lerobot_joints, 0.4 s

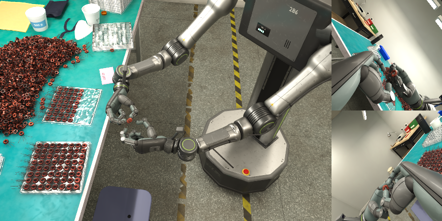R joints 36 16 68 88 -52 16, 800 -117 981, -1 99 -14, 100 1 0, 8, tips 20 36 128, 22 71 130, 7 53 77, -12 50 68, -26 49 62. L joints 40 -7 53 92 -37 -1, 796 -120 956, 1 -100 6, -100 -1 0, 25, tips 20 -26 128, 20 -86 129, 7 -52 88, -12 -48 79, -26 -47 71. Torso joints 752. Camera 1138 494 1875, -42 -49 -77, -78 63 2
{"right_j1.pos": 35.6, "right_j2.pos": 15.7, "right_j3.pos": 67.8, "right_j4.pos": 87.7, "right_j5.pos": -51.7, "right_j6.pos": 16.4, "right_grip.pos": 7, "right_thumb_x.pos": 20.4, "right_thumb_y.pos": 36.2, "right_thumb_z.pos": 128.1, "right_index_x.pos": 21.8, "right_index_y.pos": 70.9, "right_index_z.pos": 130.0, "right_middle_x.pos": 7.4, "right_middle_y.pos": 52.7, "right_middle_z.pos": 76.9, "right_ring_x.pos": -12.2, "right_ring_y.pos": 50.2, "right_ring_z.pos": 68.2, "right_little_x.pos": -26.0, "right_little_y.pos": 49.3, "right_little_z.pos": 62.1, "left_j1.pos": 40.0, "left_j2.pos": -6.9, "left_j3.pos": 52.7, "left_j4.pos": 92.2, "left_j5.pos": -37.0, "left_j6.pos": -1.0, "left_grip.pos": 22, "left_thumb_x.pos": 19.9, "left_thumb_y.pos": -25.9, "left_thumb_z.pos": 128.2, "left_index_x.pos": 19.9, "left_index_y.pos": -85.8, "left_index_z.pos": 129.2, "left_middle_x.pos": 7.1, "left_middle_y.pos": -51.8, "left_middle_z.pos": 88.4, "left_ring_x.pos": -12.4, "left_ring_y.pos": -47.7, "left_ring_z.pos": 78.7, "left_little_x.pos": -25.8, "left_little_y.pos": -46.5, "left_little_z.pos": 70.7, "t1.pos": 752.1}

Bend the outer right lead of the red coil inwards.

{"right_j1.pos": 35.6, "right_j2.pos": 15.7, "right_j3.pos": 67.9, "right_j4.pos": 87.5, "right_j5.pos": -51.8, "right_j6.pos": 16.6, "right_grip.pos": 0, "right_thumb_x.pos": 20.5, "right_thumb_y.pos": 40.7, "right_thumb_z.pos": 125.7, "right_index_x.pos": 22.5, "right_index_y.pos": 66.2, "right_index_z.pos": 127.7, "right_middle_x.pos": 7.4, "right_middle_y.pos": 52.8, "right_middle_z.pos": 76.8, "right_ring_x.pos": -12.3, "right_ring_y.pos": 50.4, "right_ring_z.pos": 67.8, "right_little_x.pos": -25.5, "right_little_y.pos": 49.3, "right_little_z.pos": 62.2, "left_j1.pos": 40.5, "left_j2.pos": -8.1, "left_j3.pos": 52.1, "left_j4.pos": 91.3, "left_j5.pos": -35.5, "left_j6.pos": -1.1, "left_grip.pos": 22, "left_thumb_x.pos": 19.9, "left_thumb_y.pos": -26.9, "left_thumb_z.pos": 128.3, "left_index_x.pos": 20.1, "left_index_y.pos": -85.5, "left_index_z.pos": 129.4, "left_middle_x.pos": 7.1, "left_middle_y.pos": -51.9, "left_middle_z.pos": 88.8, "left_ring_x.pos": -12.5, "left_ring_y.pos": -47.8, "left_ring_z.pos": 78.8, "left_little_x.pos": -25.4, "left_little_y.pos": -46.6, "left_little_z.pos": 70.6, "t1.pos": 752.1}
